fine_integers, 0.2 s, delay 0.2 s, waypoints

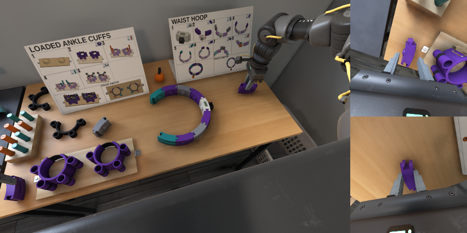R 563 -509 54, 0 0 -100, 95 -30 0, 27. L 365 500 79, 0 0 -100, 16 -99 0, 47. Head -16 58. Camera 117 -19 664, 51 -14 -85, -27 -96 0
56253,-50918,5423,25295,18603,-53,2669,36451,50046,7916,31307,2539,-30,4738,-2732,10133

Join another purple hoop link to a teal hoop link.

56420,-47635,12085,26437,16924,-24,0,36439,50027,7987,31354,2393,82,4738,-2741,10121
